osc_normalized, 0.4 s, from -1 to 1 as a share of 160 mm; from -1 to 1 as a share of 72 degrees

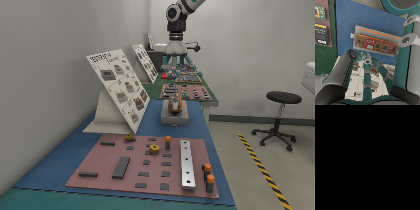R 636 -124 161, -1 2 -100, 37 93 1, 15, tips 0 -15 146, 112 -36 130, 9 13 148, -10 13 148, -113 -37 129. Camera 358 720 322, 37 -87 -32, -92 -40 2

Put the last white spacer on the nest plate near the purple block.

[0.062, -0.186, -0.099, -0.008, -0.004, 0.001, 1.00, 0.000, 0.000, 0.000, 0.000, 0.000, 0.000, 0.000, 0.000, 0.000, 0.000, 0.000, 0.000, 0.000, 0.000, 0.000]
